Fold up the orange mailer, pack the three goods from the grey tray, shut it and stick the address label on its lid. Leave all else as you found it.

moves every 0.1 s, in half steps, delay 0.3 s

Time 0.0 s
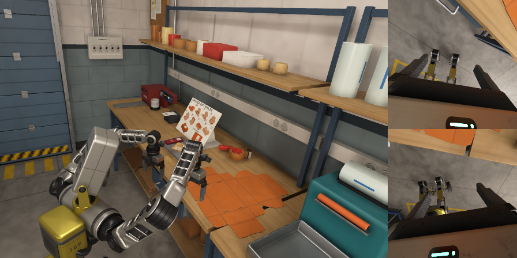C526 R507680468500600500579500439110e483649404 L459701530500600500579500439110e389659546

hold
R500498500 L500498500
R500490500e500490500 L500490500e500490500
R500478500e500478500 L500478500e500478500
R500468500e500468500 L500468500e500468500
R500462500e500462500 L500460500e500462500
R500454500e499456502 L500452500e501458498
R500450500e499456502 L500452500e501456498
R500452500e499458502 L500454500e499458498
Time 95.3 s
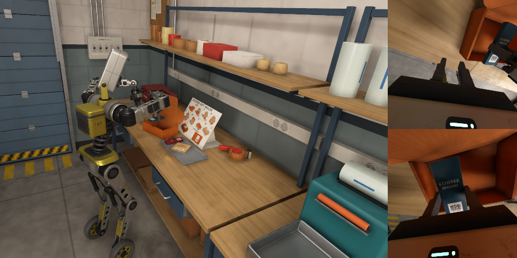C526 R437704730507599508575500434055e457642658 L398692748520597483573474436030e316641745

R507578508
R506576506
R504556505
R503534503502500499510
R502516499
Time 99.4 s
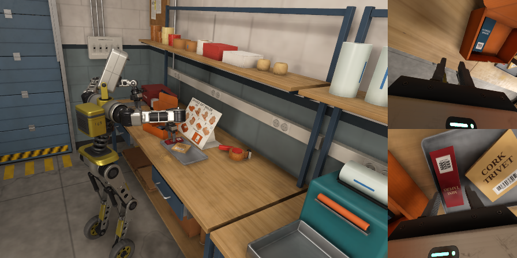C526 R473723678509599505554500416059e486646609 L398692748520597483573474436030e316641745

R503518495
hold
hold
R503508497
R501500498496500499496
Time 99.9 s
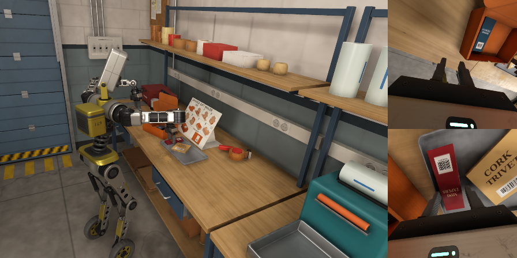C526 R473726678508599507554502416059e486648608 L398692748520597483573474436030e316641745

R503498497
R505500494
R505504494
R503510495
R501514498
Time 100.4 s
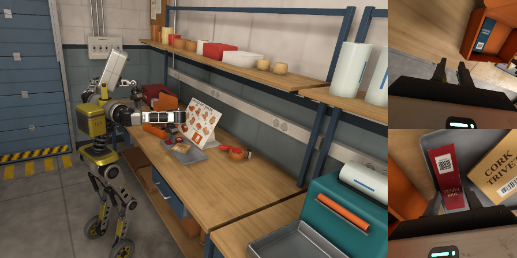C526 R473725678508599507554501416055e486648608 L398692748520597483573474436030e316641745

R501518498
R503518497
R503518495
hold
hold
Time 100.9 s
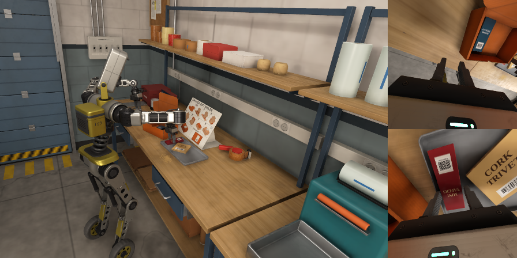C526 R474726678508599507554502416054e486648608 L398692748520597483573474436030e316641745

R501506498
R499496498
R500496500
R501498498
R505498494
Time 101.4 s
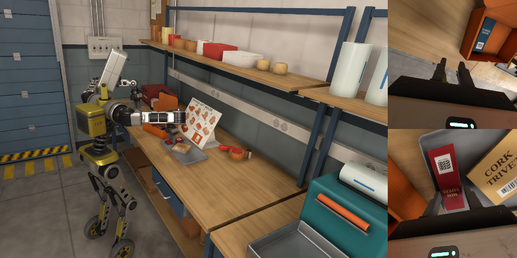C526 R474725678508599507554501416055e486648608 L398692748520597483573474436030e316641745

R507500489
hold
R501502498
R500510500
R500520500
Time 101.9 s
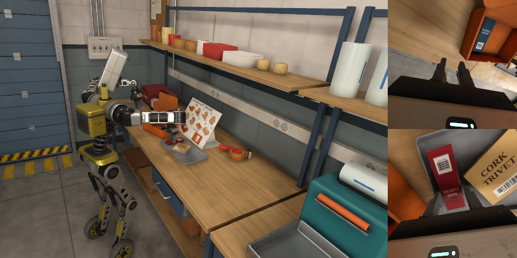C526 R475725676509599506554500416055e486648607 L398692748520597483573474436030e316641745

hold
R500504500
hold
hold
R500500500500500500487
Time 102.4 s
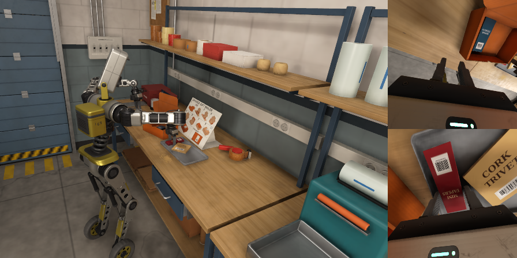C526 R475728676509599506554500416055e486649607 L398692748520597483573474436030e316641745

hold
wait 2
R501488502e501486502 Le500502500
R501464502
R494438508500498500500
R486420517500496500500
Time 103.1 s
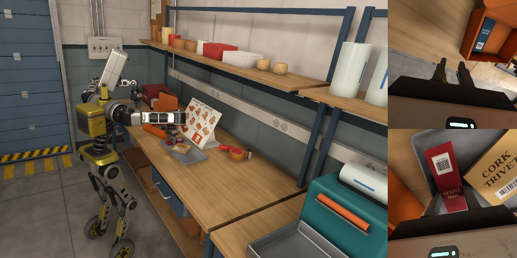C526 R475728676509599505554500416050e486648607 L398692748520597483573474436030e316642745

R473418535499490498500
R460430554499486498500
R450446570500484500500
R446462577500482500500
R443474580500482500500e468482585
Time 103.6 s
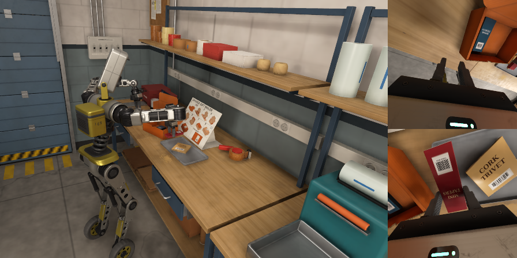C526 R472711680509599506557500418050e486641609 L398692748520597483573474436030e316642745

R442484583500484500500 Le502494499
R443496580502486499500
R447510573502486501500
R461514556502490501500
R478510532500496500500
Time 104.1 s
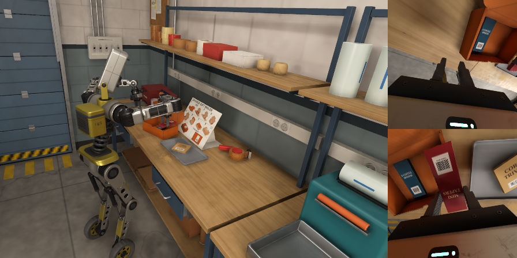C526 R457701701508599507570499428050e478636631 L398692748519597483573474436030e316641745

R493504511
hold
R500500500
R500500500
hold
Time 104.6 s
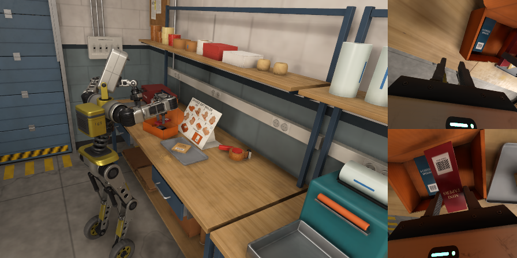C526 R448703714507599507575500434050e471639644 L398692748520597483573474436030e316641745

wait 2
R504512505
R507530508
R509554508500498500500
R506572506
R504580505502500499500
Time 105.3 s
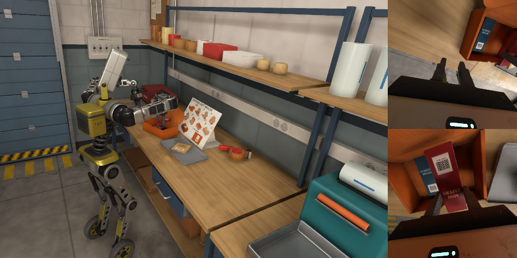C526 R449705715507599507575500433050e471640644 L398692748520597483573474436030e316641745

R504576505
R503556503
R502536501500500500510
hold
R500504500
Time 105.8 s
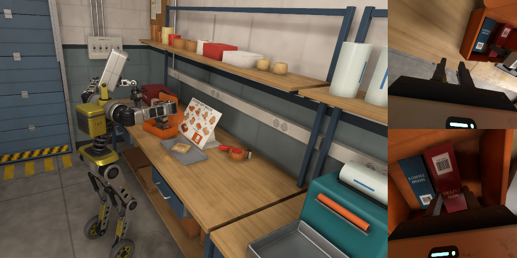C526 R450723716507599508575500434050e470649646 L398692748520597483573474436030e316641745

hold
R500494500
R496458495
R491418490
R490402488
